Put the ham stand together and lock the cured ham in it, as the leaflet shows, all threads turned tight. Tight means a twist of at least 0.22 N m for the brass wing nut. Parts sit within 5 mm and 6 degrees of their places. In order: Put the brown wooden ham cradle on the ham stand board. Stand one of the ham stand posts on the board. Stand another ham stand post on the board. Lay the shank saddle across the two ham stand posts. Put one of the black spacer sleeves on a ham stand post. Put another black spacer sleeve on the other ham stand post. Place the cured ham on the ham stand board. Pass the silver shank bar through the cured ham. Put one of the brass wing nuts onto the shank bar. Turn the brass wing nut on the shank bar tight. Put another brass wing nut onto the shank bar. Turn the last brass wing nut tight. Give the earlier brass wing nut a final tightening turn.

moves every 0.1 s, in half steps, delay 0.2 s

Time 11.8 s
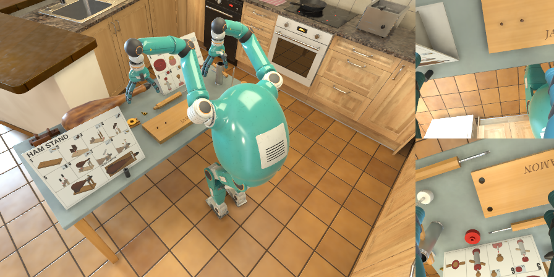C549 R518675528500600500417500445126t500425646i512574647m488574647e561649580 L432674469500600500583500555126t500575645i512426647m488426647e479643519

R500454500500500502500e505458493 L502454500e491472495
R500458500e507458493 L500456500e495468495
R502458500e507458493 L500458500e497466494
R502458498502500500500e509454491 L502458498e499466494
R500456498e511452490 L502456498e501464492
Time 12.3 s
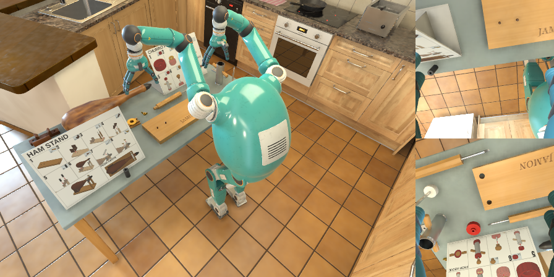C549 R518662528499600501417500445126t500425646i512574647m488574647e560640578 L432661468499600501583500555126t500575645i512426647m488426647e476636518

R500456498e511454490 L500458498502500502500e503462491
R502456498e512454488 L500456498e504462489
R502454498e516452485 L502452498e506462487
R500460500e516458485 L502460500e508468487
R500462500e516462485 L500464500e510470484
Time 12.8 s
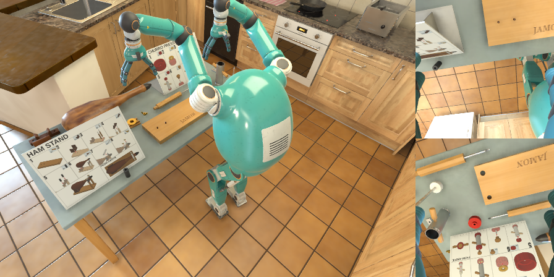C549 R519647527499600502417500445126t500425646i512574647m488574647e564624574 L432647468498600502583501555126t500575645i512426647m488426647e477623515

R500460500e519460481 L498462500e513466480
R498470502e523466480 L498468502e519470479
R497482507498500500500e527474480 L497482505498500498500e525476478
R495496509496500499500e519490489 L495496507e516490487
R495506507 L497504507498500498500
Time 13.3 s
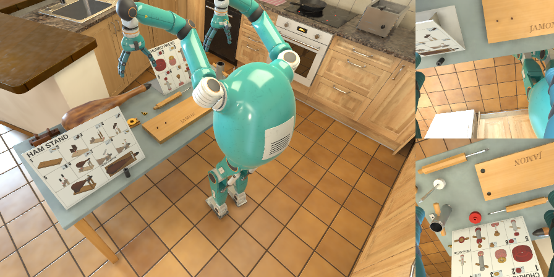C549 R518639527499600502417500445126t500425646i512574647m488574647e570615569 L432638468499600501583500555126t500575645i512426647m488426647e482615510

hold
L498494500
hold
hold
hold
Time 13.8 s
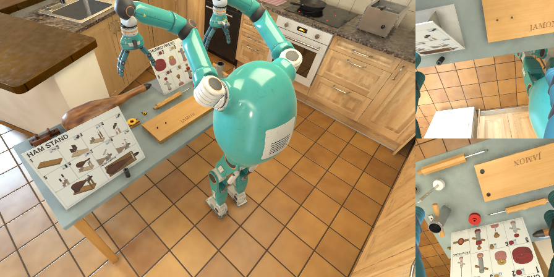C549 R517640528500600500417500445126t500425646i512574647m488574647e570615569 L431639469500600500583500555126t500575645i512426647m488426647e482616510

L500498498
L497498496498498502500
L497498492498496502500
L496498488498494502500
L492498487497492505500e488510500
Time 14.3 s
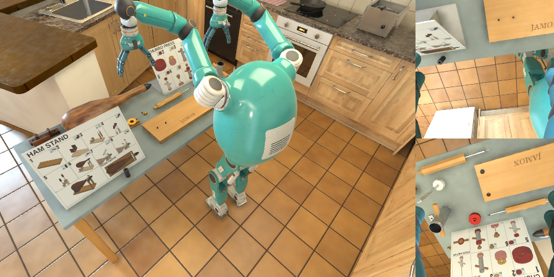C549 R518640528500600500417500445126t500425646i512574647m488574647e570615569 L431639468499600499583502556126t500575645i512426647m488426647e482616510

L490496485495492507500e484516501
L489496481495492507500e484516501
L490496477495490509500e484514499
L488494476493488509500e482518499
L486492474492486511500e479520497
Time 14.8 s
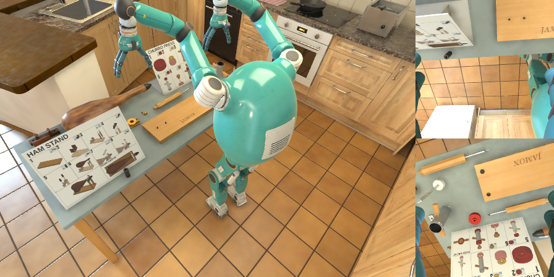C549 R518639528500600500417500445126t500425646i512574647m488574647e570615569 L428638464494600495578508562126t500575645i512426647m488426647e479619510

L485492472490484512500e477524497
L487492470490484514500e475526498
L485490468488484514500e473528496
L485486466486484516500e471530494
L486482464485482519500e470532492
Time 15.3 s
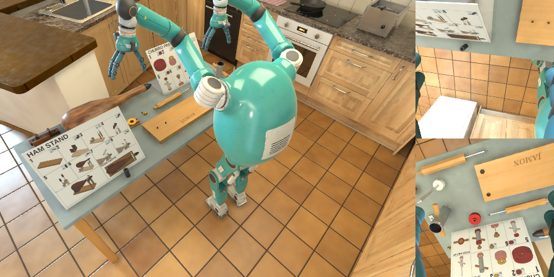C549 R518640528500600500417500445126t500425646i512574647m488574647e571615569 L425636456484598485567522571126t500575645i512426647m488426647e473625509

L488480463483482519500e470536492
L490476463481482519500e468538489
L490474465479482522500e468542487
L491470467477482524500e467544485
L493466469476482526500e467546483
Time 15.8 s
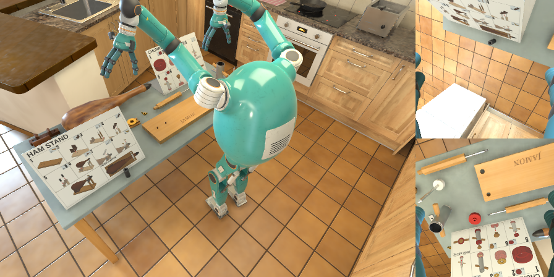C549 R518639528500600500417500445126t500425646i512574647m488574647e570615569 L420630445471588463547547575126t500575645i512426647m488426647e463636506

L496462472474482526500e464548479
L497460478474484528500e466548475
L498456484472486531500e467550473
L501452492471488533500e467550471
L500450502469490535500e466552467
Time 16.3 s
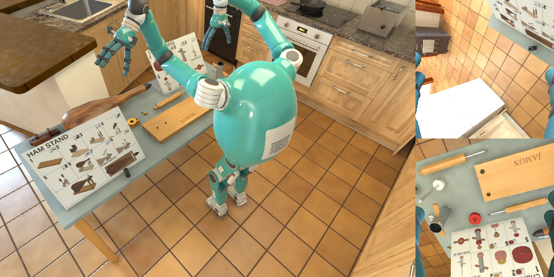C549 R518639528499600500417500445126t500425646i512574647m488574647e571615569 L419619438458567439519573566126t500575645i512426647m488426647e454649500

L500448510469494537500e468548463
L501446520470498541500e469544458
L501448532472504543500e469542456
L501450544473510545500e471538454
L499450559471516547500e470536450
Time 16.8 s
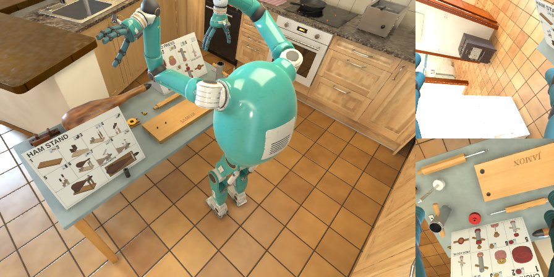C549 R518639528500600500417500445126t500425646i512574647m488574647e571615569 L419604441443528423486589543126t500575645i512426647m488426647e445662489

L499456571469524547500e469534442
L499466585467530546500e467532432
L495478594464534542500e465528420
L489496595459536535500e463524405
L479514582453532526500e465520390
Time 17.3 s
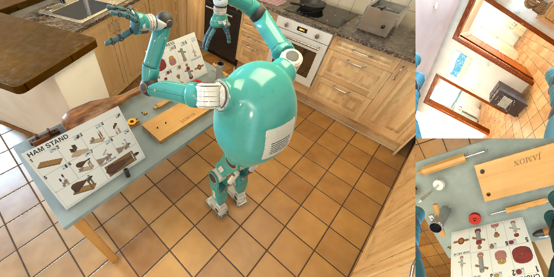C549 R518639528500600500417500445126t500425646i512574647m488574647e570615569 L418592460427482435457587524126t500575645i512426647m488426647e438670476

L469524562450522516500e469514381
L463530538449512508500e477504380
L463532524446504504500e485496379
L464530516444496503500e492486386
L463528512441490501500e499480391
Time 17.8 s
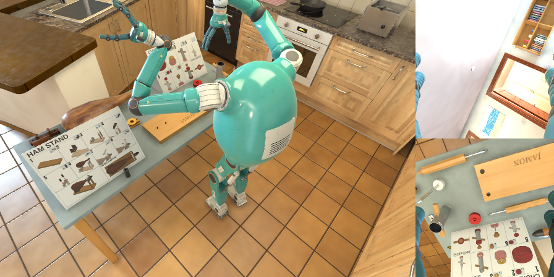C549 R518639528500600500417500445126t500425646i512574647m488574647e570615569 L410597478422447468445583495126t500575645i512426647m488426647e430674446

L465530512437488500500
L470534515431486501500
L473540522427484499500
L476544526425484500500e515454425
L478550530425484502500e516452433
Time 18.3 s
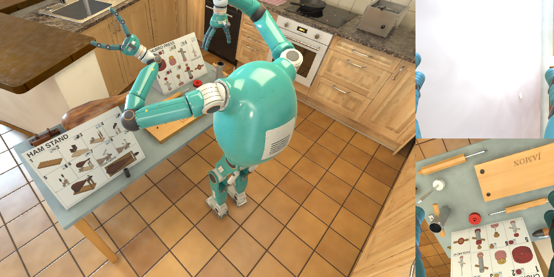C549 R518639528500600500417500445126t500425646i512574647m488574647e571615569 L400606483424435500450559437126t500575645i512426647m488426647e432666413

L481558531423486502500e517442441
L483568535421490502500e519436451
L490576538421494502500e518432461
L496582539421496502500
L501594544422502504500
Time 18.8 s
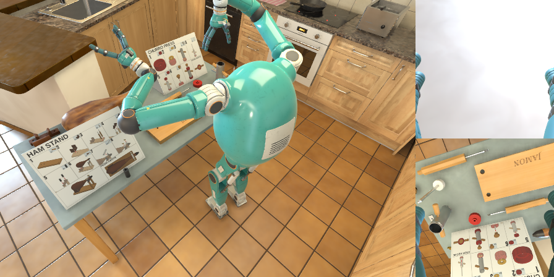C549 R518639528500600500417500445126t500425646i512574647m488574647e571615569 L395623493423447535459499409126t500575645i512426647m488426647e437650398

L509600555422512506500e512438496
L520584564434526506500e510460496
L530550564456538505500e507484495
L534514560479544505500e502510490
L534486547493544505500e503532481
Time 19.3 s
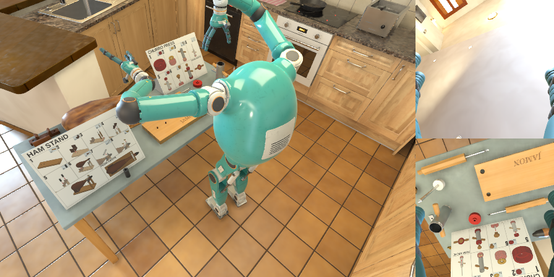C549 R518639528500600500417500445126t500425646i512574647m488574647e571615569 L398645508432475569451447431126t500575645i512426647m488426647e439637396

L530472534497542505500e503544481
L522474523497538505500
L516474514497534507500
L511486506491528507500
L504494499487524508500
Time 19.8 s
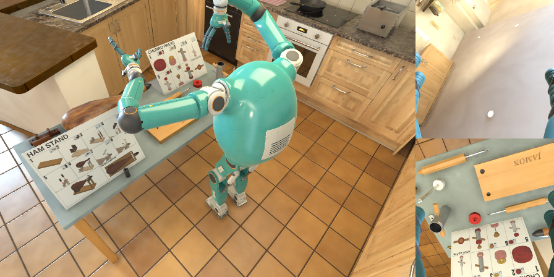C549 R518639528500600500417500445126t500425646i512574647m488574647e571615569 L406641519466479592432438461126t500575645i512426647m488426647e440648392

L499506496481520509500
L497518496476518512500e501548504
L498524498471516519500e498542510
L500530500464514526500e494528515
L509530503459516535500e489512522
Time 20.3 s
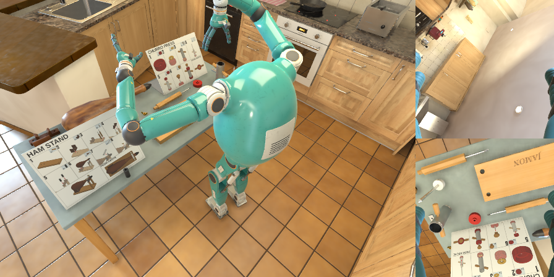C549 R518639528500600500417500445126t500425646i512574647m488574647e571615569 L407644518485496599435425487126t500575645i512426647m488426647e441662392

L517528505457520547500e486496525
L525526506454528558500e481480531
L531522503452536568500e479464534
L534518499453542572500e481456533
L533512493457546572500e484452529
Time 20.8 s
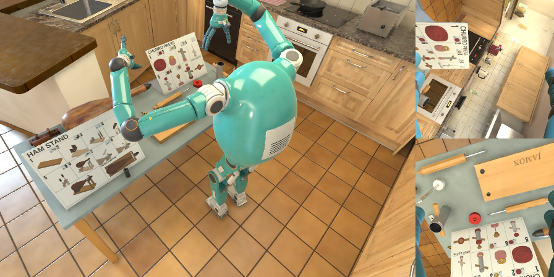C549 R518639528500600500417500445126t500425646i512574647m488574647e570615569 L412653520499534594479408534126t500575645i512426647m488426647e436659399

L526510488460548567500e487446530
L518516485463548560500
L512508484470546553500
L506518485471542545500
L500516488475538536500e495468521
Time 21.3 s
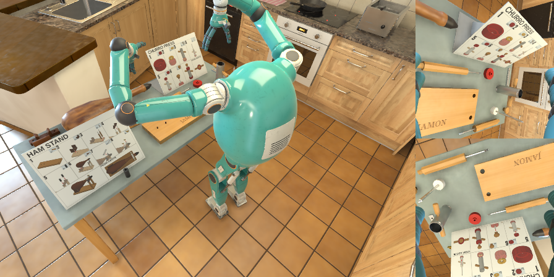C549 R518639528500600500417500445126t500425646i512574647m488574647e571615569 L419657517504568573551435557126t500575645i512426647m488426647e433647407

L496514490478536530500e497468519
L494514491480532525500e497474519
L492512489481530523500e499474516
L490512485481528523500e500476512
L489510483483528521500e500478512
